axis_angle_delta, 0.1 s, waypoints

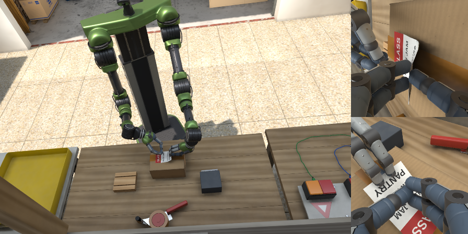R 621 -147 948, 80 29 -53, 34 -94 0, 0, tips 0 -4 145, 12 4 147, -12 4 147. L 654 -89 929, -36 -75 -55, 23 50 -83, 0, tips 0 7 144, 12 -6 145, -12 -5 146. Base. Camera 1485 -276 2273, -62 19 -76, 42 90 -12

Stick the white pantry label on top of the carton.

right position: 0.6 1.3 -1.9; rotation: 0.40 0.56 -0.73 0.8; thumb: 0.0 0.1 -0.2; index: 0.0 -0.2 -0.1; middle: 0.0 -0.2 -0.1
left position: 0.1 0.2 -0.6; rotation: 0.91 -0.42 0.00 1.4; thumb: 0.0 -0.7 -0.3; index: 0.0 1.1 -0.6; middle: 0.0 0.9 -0.4
base: 0.0 0.0 0.0
